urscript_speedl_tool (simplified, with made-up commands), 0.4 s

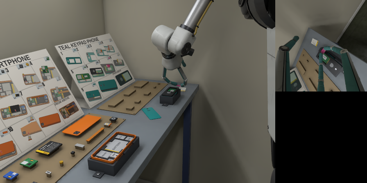R 173 354 1100, 28 77 58, -35 64 -68, 74, tips 0 -96 200, 15 9 202, -14 7 201. Base. Camera 431, -1 33 94, 100 4 0

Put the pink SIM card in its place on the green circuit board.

speedl(in_tool([-0.025, 0.005, -0.006, 0.01, 0.75, 0.92]), a=5)
rq_move(152)
set_thumb([0.000, 0.000, 0.000])
set_index([0.000, 0.000, 0.000])
set_middle([0.000, 0.000, 0.000])
set_base([0.000, 0.000, 0.000])
